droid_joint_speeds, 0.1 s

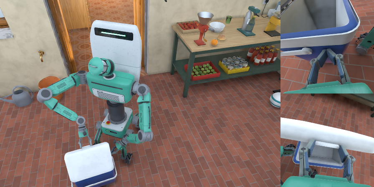R joints 101 23 47 122 24 46 99, 464 -71 520, 52 37 -77, 60 -80 1, 68. L joints 49 19 42 90 136 -56 -56, 310 62 232, 60 -56 -57, -68 -73 0, 0. Torso joints 7. Base. Camera 1195 677 1969, -69 -25 -68, -33 95 -1

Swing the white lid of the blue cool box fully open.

[0.40, -0.57, -0.08, -0.69, 1.20, -0.62, -0.49, 0.50, -0.01, -0.01, 0.00, -0.03, -0.01, 0.01, 0.02, 1.00, 0.008, 0.000, 0.000, 0.00]
